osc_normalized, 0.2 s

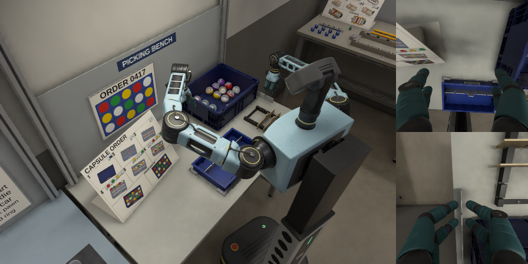R 575 -423 87, -1 1 -100, -26 97 1, 12, tips 19 -14 131, 19 15 131, -19 15 131, -19 -15 131. L 551 205 249, 0 0 -100, 32 -95 0, 112, tips 18 66 131, 19 -66 131, -19 -66 131, -19 66 131. Base. Camera -332 703 1160, 58 -38 -72, -55 -83 0

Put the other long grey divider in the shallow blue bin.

[0.008, 0.000, 0.001, -0.005, -0.009, 0.010, 0.77, 0.000, 0.000, 0.000, 0.000, 0.000, 0.000, 0.000, 0.000, 0.000, 0.000, 0.000, 0.000, 0.000, 0.000, 0.000, 0.000, 0.000, 0.000, -1.00, 0.000, 0.000, 0.000, 0.000, 0.000, 0.000, 0.000, 0.000, 0.000, 0.000, 0.000, 0.000, 0.000, 0.000, 0.000]
